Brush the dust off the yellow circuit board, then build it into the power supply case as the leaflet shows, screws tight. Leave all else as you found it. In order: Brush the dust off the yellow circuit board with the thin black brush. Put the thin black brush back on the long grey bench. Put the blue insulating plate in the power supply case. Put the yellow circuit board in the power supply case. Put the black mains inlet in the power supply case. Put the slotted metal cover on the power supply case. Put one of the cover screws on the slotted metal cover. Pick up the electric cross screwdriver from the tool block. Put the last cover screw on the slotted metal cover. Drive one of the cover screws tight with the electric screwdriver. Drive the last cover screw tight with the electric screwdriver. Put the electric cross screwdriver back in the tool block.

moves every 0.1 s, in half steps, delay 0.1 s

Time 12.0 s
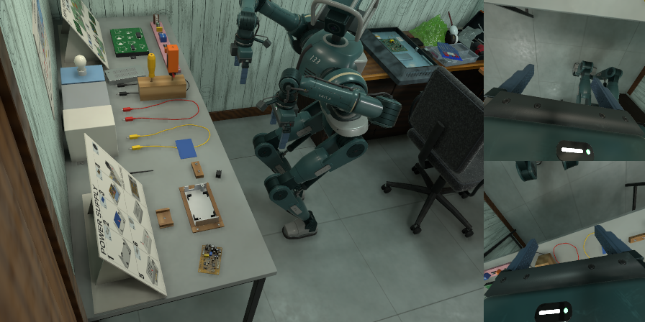C545 R523732601499600500519500402110e532691674 L556737521500600501481500598110e629692508

hold
R500496500 L500496500
R500484500e500484500 L500484500e500484500
R500468500e500468500 L500470500e500468500
R500456500e500458500 L500456500e500458500
R500448500e502454499 L500448500e499454503
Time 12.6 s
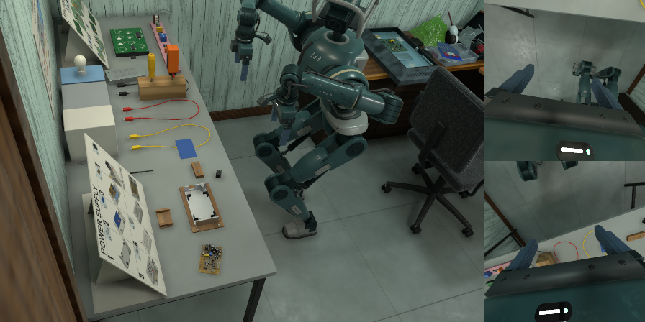C545 R523727601499600500519500402110e532688674 L556732520500600501481500598110e629688508

R500450500e502454499 L500450500e499454503
R500454500e502456499 L500454500e501456502
R500462500e500460500 L500462500e500460500
R500464500e498462501 L500462500e500460500
R500462500e498460501 L500460500e500460500
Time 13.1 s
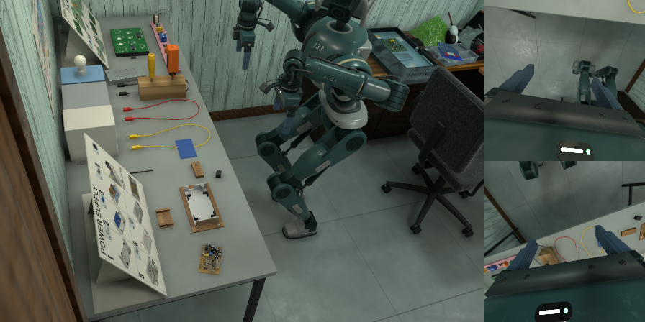C545 R523715601499600500519500402110e532676674 L556720521500600501481500598110e629676508

R500458500e500458500 L500458500e500458500
R500458500e500458500 L500460500e500458500
R500460500e500458500 L500460500e500460500
R500466500e498462501 L500466500e501464497
R500478500e497472502 L500478500e499472496
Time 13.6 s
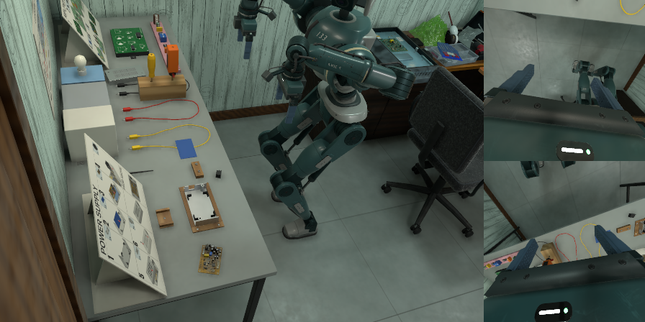C545 R523704601499600500519500402110e532665674 L556709521500600501481500598110e629665508

hold
hold
hold
R500498500
hold
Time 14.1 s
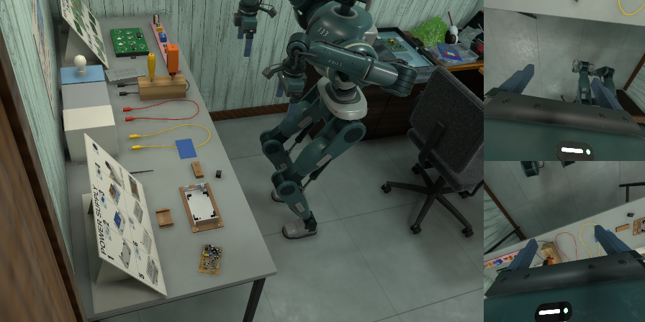C545 R523703601499600500519500402110e532662674 L556707521501600501481500598110e629662508

hold
L500500500 B501502501
B503505501
B504508502
B506511503
B507514504
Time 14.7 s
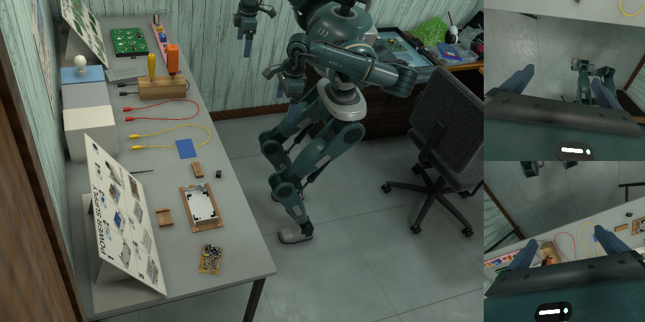C545 R523703598499600500519500402110e531662672 L556707518500600500481500598110e629662506

B509516505
B510519505
B511521506
B512524507
B514526508
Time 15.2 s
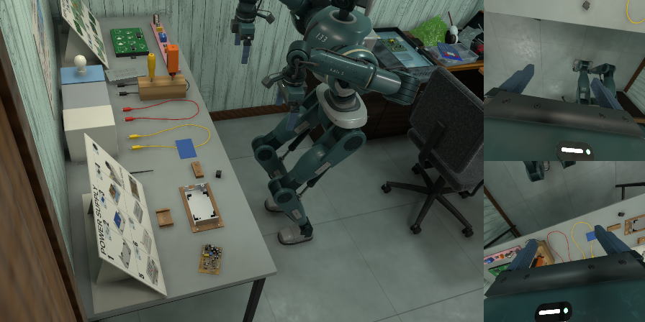C545 R521703587499600500521500402110e528662660 L555707508500600500479500598110e629662496

B515528508
B516530508
B517532509
B518534510
B518535510
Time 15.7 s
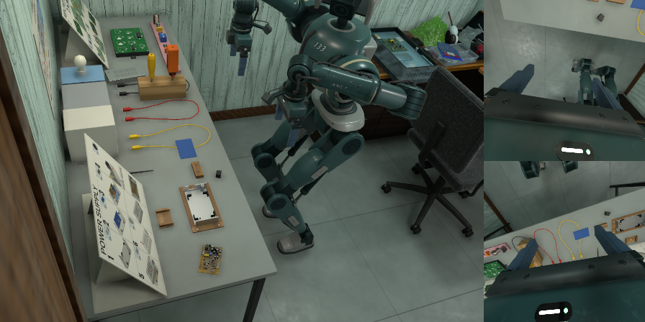C545 R517703567499600500524500403110e522662641 L554707489500600501476500597110e628662480

B519537510
B520538511
B520539511
B521540511
B521541511
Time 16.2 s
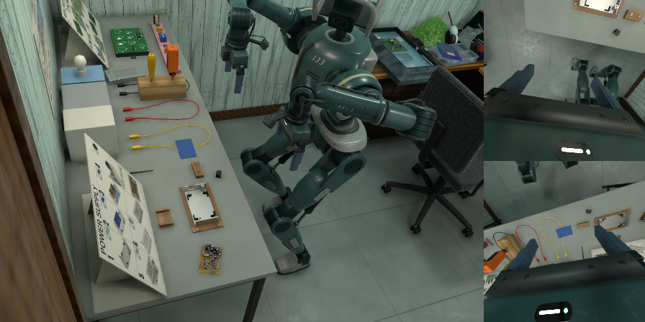C545 R514703542499600500528500404110e516662616 L554707465500600501472500596110e628662459

B521541512
B521541512
B522541512
B522541511
B521540511
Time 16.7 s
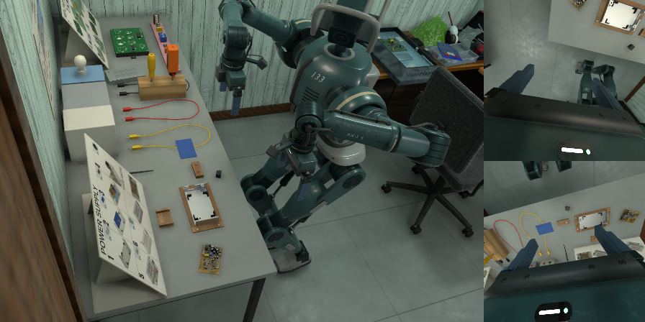C545 R511703514499600500532500405110e510662587 L554707439500600501468500595110e629662436

B520540511
B520539512
B520538511
B520537511
B519536510
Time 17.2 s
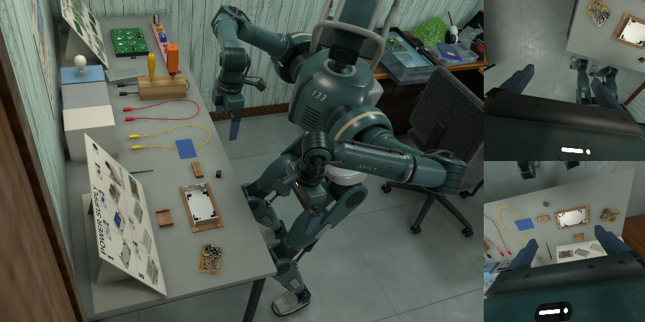C545 R510703486499600500536500407110e506662560 L556707413500600501464499593110e631662414

B518535510
B517533509
B516531509
B515529508
B514527507
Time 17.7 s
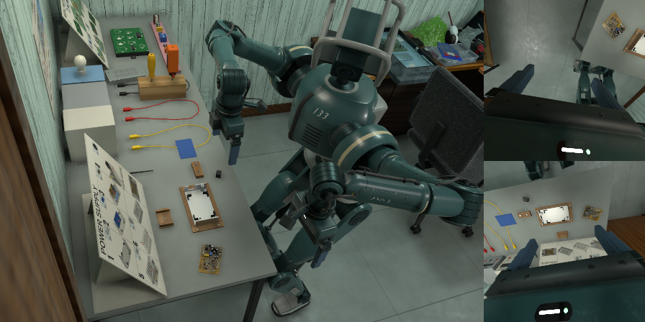C545 R510703463499600500539500408110e503662536 L558707391500600501461499592110e633662394

B513524507
B512522507
B510519506
B509517504
B508514504
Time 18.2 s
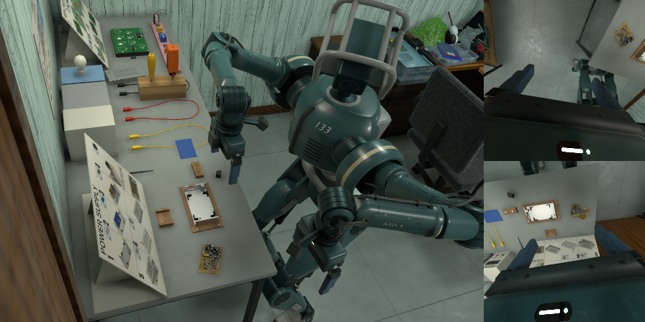C545 R510703446499600500542500409110e501662520 L561707376500600501458499591110e635662381

B506512503
B505509503
B503506502
B502503501
hold
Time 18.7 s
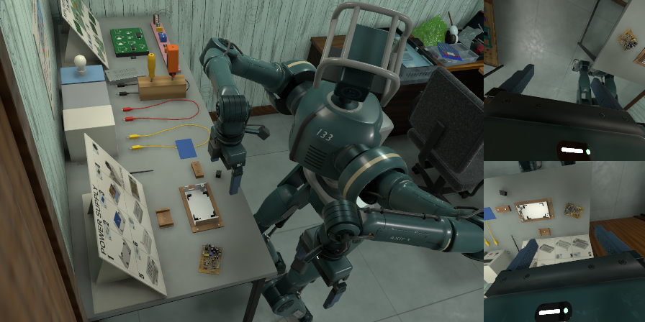C545 R510703439499600500543500410110e501662512 L562707369500600501457499590110e636662375

hold
hold
hold
hold
L502502499501498502500
L502504496504494502500
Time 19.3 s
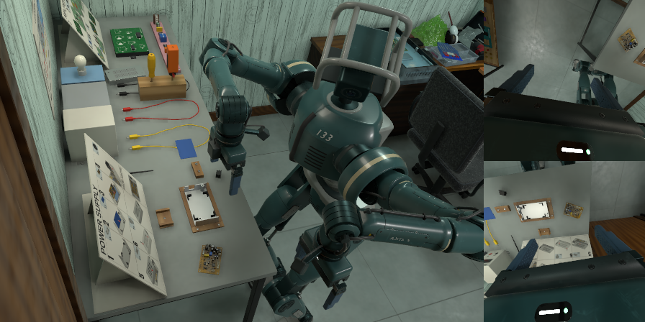C545 R510703439499600500543500410110e501662512 L562707369500600501457499590110e636662375

L503510491508488504500
L506516487513482506500e513522494
L508524483517478508500e519530492
L508530483520472508500e519540490
L505538482525468510500e519554485
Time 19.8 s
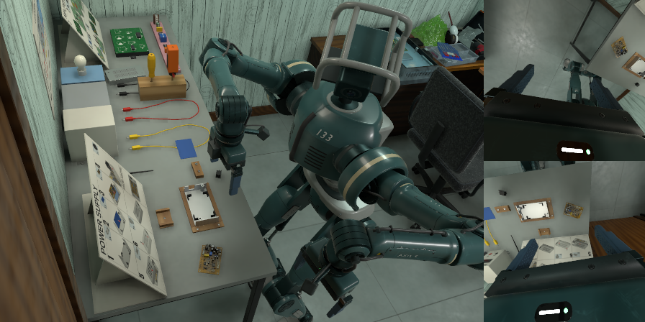C545 R510703439499600500543500410110e501662512 L563712366494599511445487582110e639667373

L502546484532466508500e516562485
L495554489534466509500
L487562494538464506500
L475568502541466504500e495582482
L466572513544468502500e483590478
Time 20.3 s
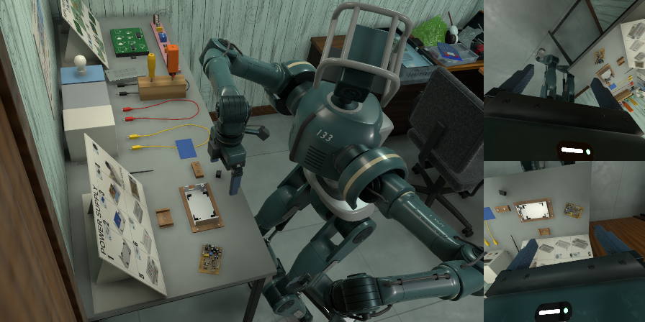C545 R510703439499600500543500410110e501662512 L562725363480591537424462553110e643684369

L453574524547470498500e472590483
L442572536546474494500e460582483
L431570548543480489500e445578486
L421564559541486485500e432570487
L419560570538490482500e425562492
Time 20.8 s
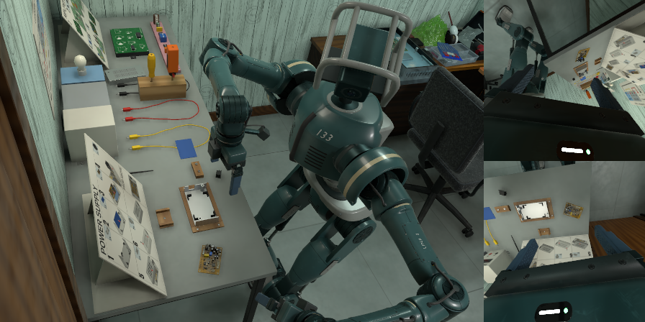C545 R510703439499600500543500410110e501662512 L547744372473571565413453515110e634707365

L419552577532494479500e417550494
L418544583526496478500e412538498
L422536585521500477500e410526502
L429530585514502474500e408518506
L437524579510504475500e412506508
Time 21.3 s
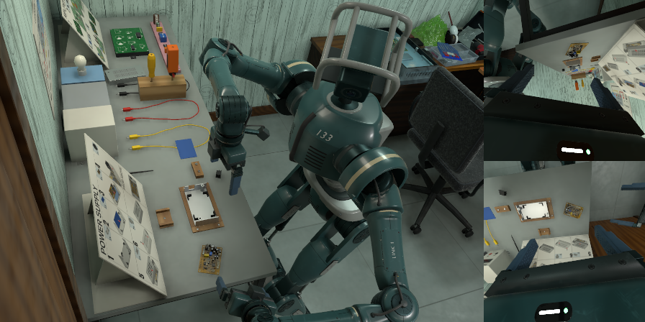C545 R510703439499600500543500410110e501662512 L526757394484557581405470502110e611719363

L444520575503504476500e416496510
L452518565499504477500e422490513
L459514558496504479500e431486515
L467512548493502483500e441484512
L473508539493502486500e453484512
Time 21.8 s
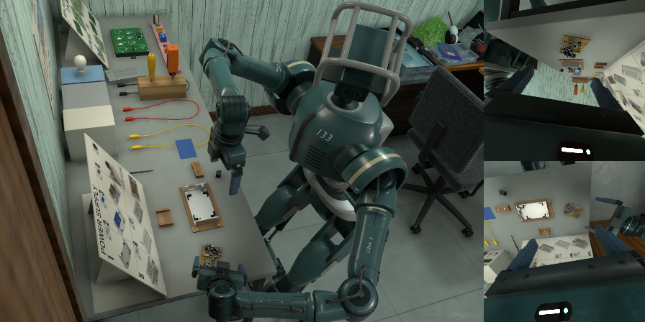C545 R510703439499600500543500410110e500662512 L512761412500558582401491506110e589719367

L481508529495502489500e462486511
L485506522495502492500e471486510
L492504513
L494502506496500498500
hold
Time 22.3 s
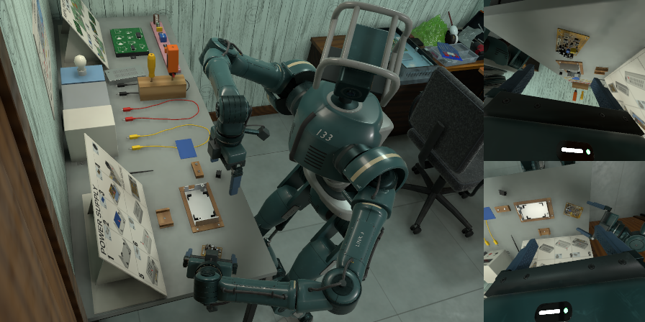C545 R510703439499600500543500410110e501662512 L508763418506561579400500508110e579715369

L500500500500500500500
hold
hold
R480516518500502500495 L500516500500500500490
R459534539499502503489 L500534500500500500470
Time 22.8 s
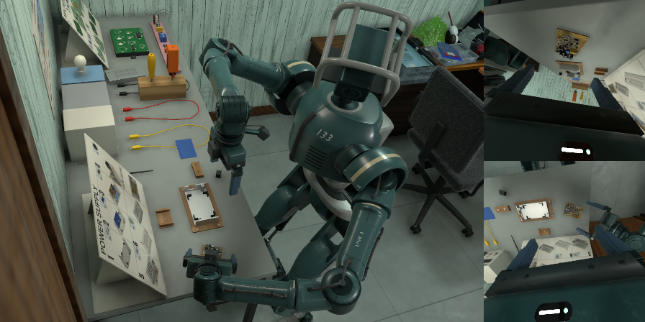C545 R510703439499600500543500410110e500662512 L508763418506562579400500508110e579715369

R441548553499504503500 L498558501
R435554557499504503493 L497568502500500500476
R432556561498504504500 L497562499
R434554563498504504494 L497548499
R434552563499504503500 L498532501
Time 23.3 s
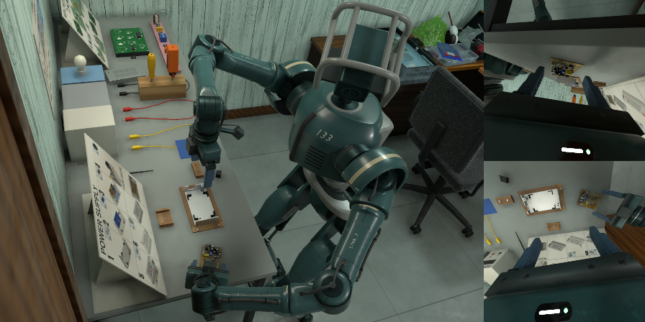C545 R494716454496600499539500408088e492668527 L508778418506561579400500508075e577722372

R432554561499504503493e483528566 L499520498
R432556561499504503500e488528565 L499510498e494498502
R434554563499504503494e490530562
R434556563499504503500e492532558
R432556561498504504493
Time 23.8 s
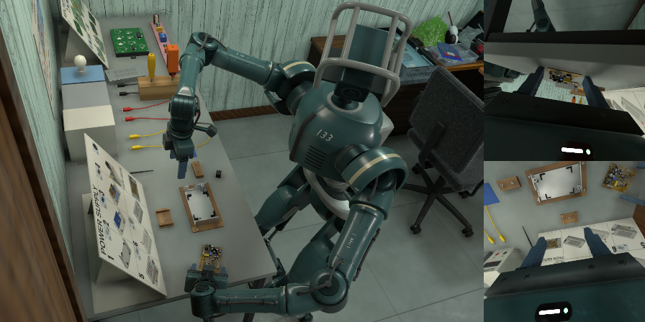C545 R476731470494600498536500407073e487677544 L508781418506561579400500508075e576723373

R432556561498506504500
R431554562498506504494
R431554562499504503500
R432554561499504503493
R432556561501504504500
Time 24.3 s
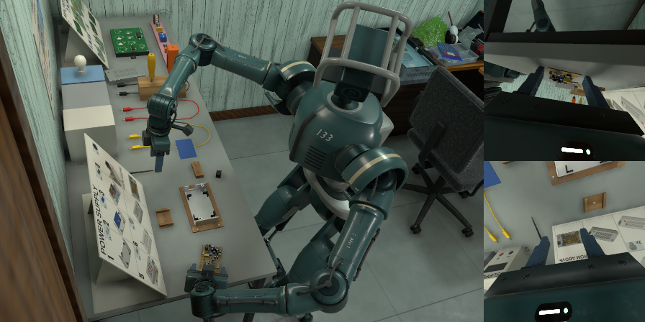C545 R458745486491600496532499405056e487686558 L508781418506561579400500508075e576723373

R432556561501504504494
R431556562501504504500e505524526
R429554559498504504494e503522519
R426552556498504504500e501522509
R426548548499504503500
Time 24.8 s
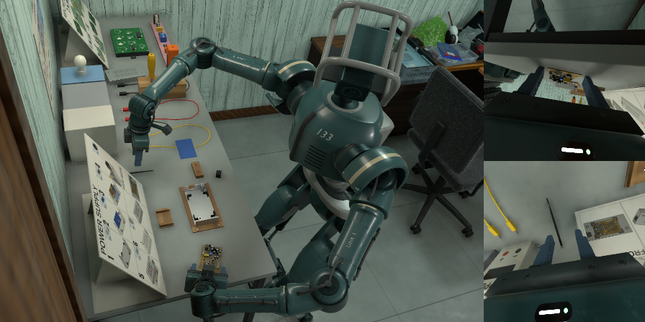C545 R440760503488599496529500404041e488693565 L508781418506561579400500508075e576723374

R434530524499504503500
R445512500499502503500
R468502495
hold
R499498498
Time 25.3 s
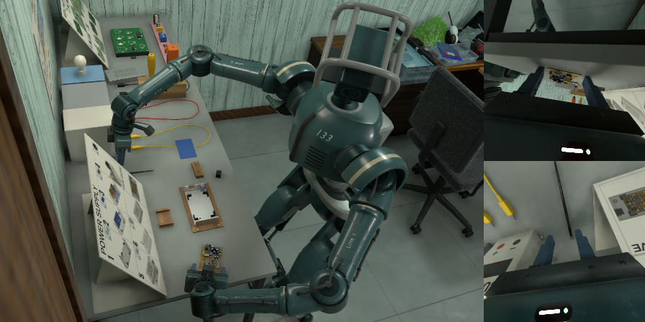C545 R426766507487599496527500404041e486697561 L508781418506561579400500508075e576723373

hold
hold
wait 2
L501502502500502500492
L501500502500502500476
hold
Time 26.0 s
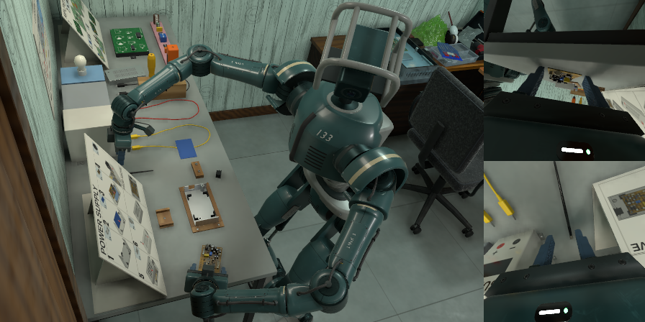C545 R427765507487599496527500404041e486697560 L508781418506561579400500508072e576723374

hold
hold
hold
hold
R500526500500500500496 L503498498500494500500
R501552497500500500493 L504494495500488500500
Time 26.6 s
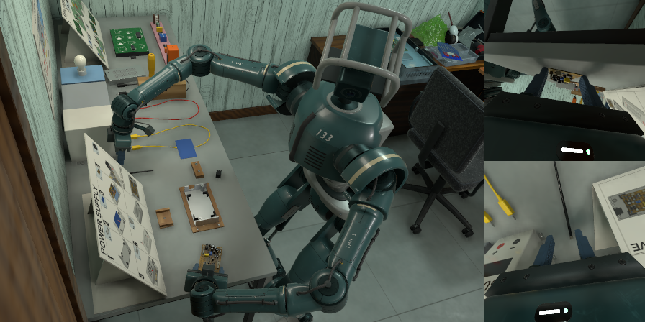C545 R426765507487599496527500404041e486697561 L508781419507561579400500508061e575723374

R501570497 L504494492500478500500
R499570498 L506498491500472500500
R502554499 L510500489500470500500
R502530496 L508498490501468502500
R501512497 L507498488501468502500
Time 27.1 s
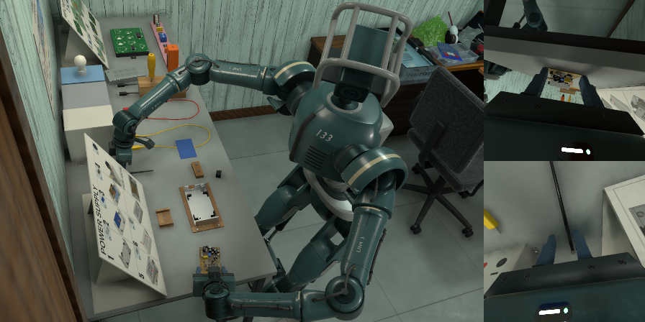C545 R426781506487599496527500404034e486704557 L509781417491562578401500489061e586722369

L508502487500472500500
L505504489502480499500
L503506493502488499500
L501504497500494500500
hold
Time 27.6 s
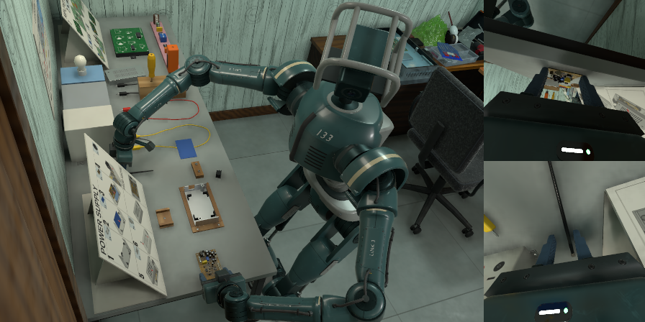C545 R427782506486599496527500404034e486705557 L511781414474561575406500467061e595722366

hold
R500504500500500500478
R500502500500500500466
hold
hold
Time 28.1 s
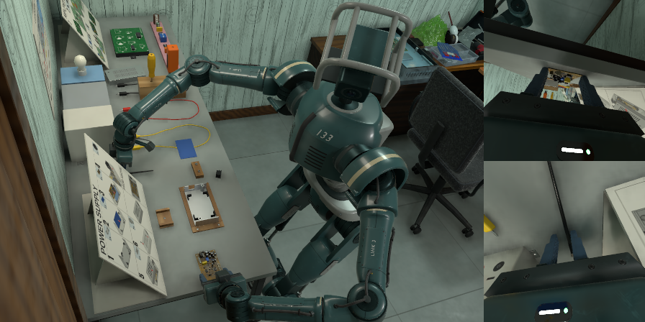C545 R427782506486599496527500404020e486705557 L511781414473561574406500466061e596721365

hold
hold
hold
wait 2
R509482503
R522462507
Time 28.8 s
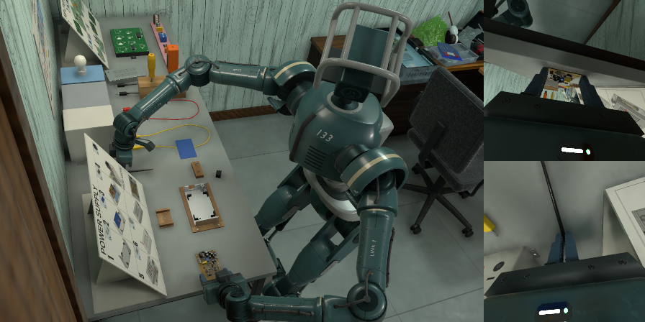C545 R427782506486599496527500404006e486705557 L511781414473561574406500466061e596721365

R543442515
R566438521
R585446528
R595458531499500498500e533472576
R590468524495502496500e533478565
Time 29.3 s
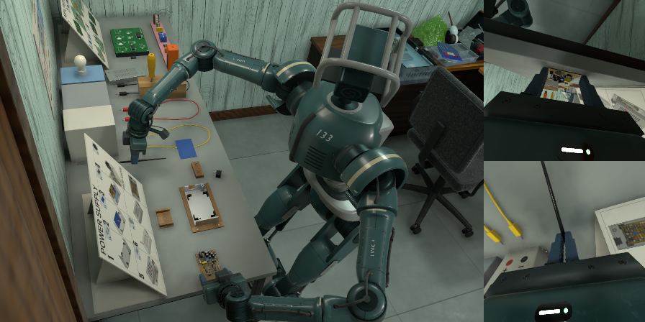C545 R440769510486599496527500404006e490697572 L511781414474561574406500466061e596721365

R583474510490504492500 Le497494499
R569484485477510487500
R554488462466516484500
R541496446459518481500
R533496440456518481500
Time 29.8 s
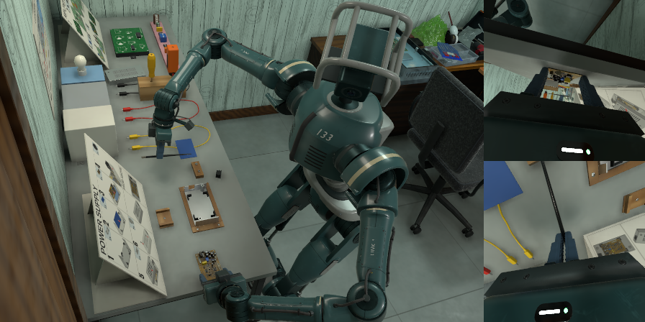C545 R460763510492598482519483403006e498695585 L511781414473562574406500466061e596721365

R529494438454520480500
R527492439454522480500
R527492439455524479500
R527490439456524481500
R527490439456524481500
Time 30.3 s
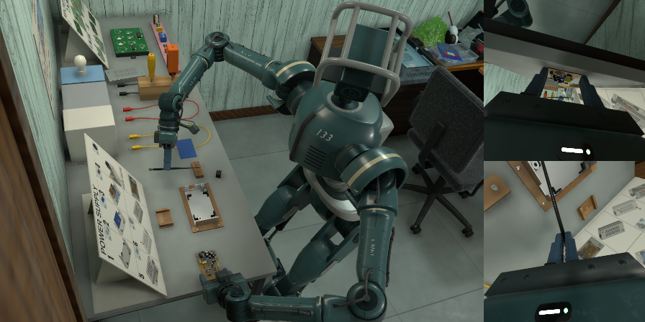C545 R468761494501583445495445417006e500700589 L511781414474562574406500466061e596721365

R526492442458526480500
R526492442460526479500
R526490442460526476500
R525490440462528475500
R524490441464528474500
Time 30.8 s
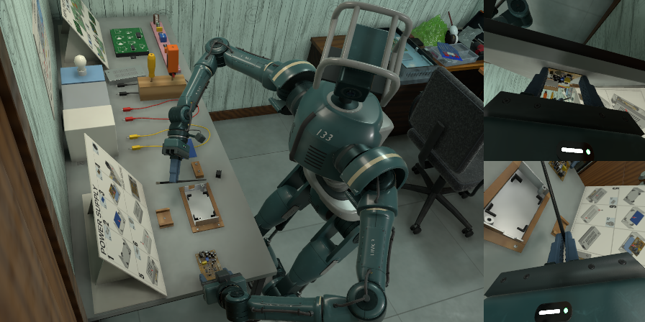C545 R475759478499557418466422447006e502706590 L511781414474562574406500466061e596721365

R525490443465528473500
R523492444464528471500
R525490443466528470500e481528464
R525490443467528469500e479528457
R523492444470528469500e479530454
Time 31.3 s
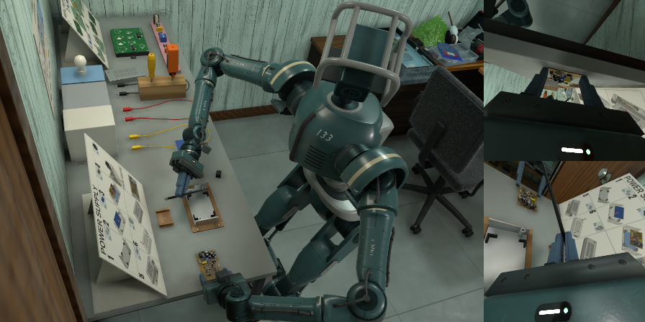C545 R481756462487529405436424485006e498713584 L511781414474562574406500466061e596721365

R526494445471530467500
R524494446472530465500
R523494444475530466500
R524496441476532468500
R525496440476534468500
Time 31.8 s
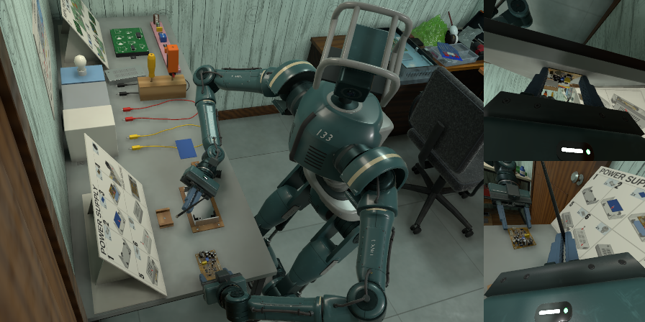C545 R488754447468511406417448522006e494724569 L511781414474562574406500466061e596721365

R526498442478536467500
R524498441481538467500
R525498440483540470500
R527498439485542474500
R528498441487546477500e552554372
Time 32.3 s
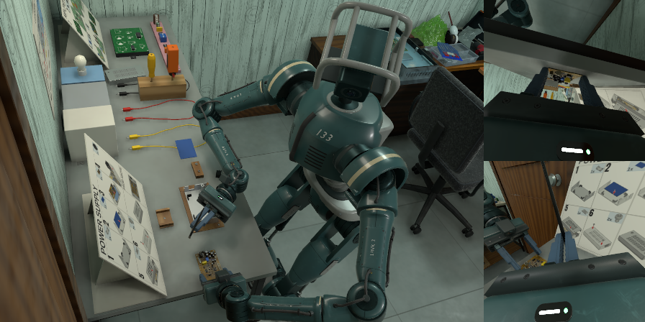C545 R494754431441508420420481557006e497742544 L511781414474562574406500466061e596721365

R526500445491548479500
R523506451495544484500
R520512461496536486500
R512524475497522492500
R507534488498510497500
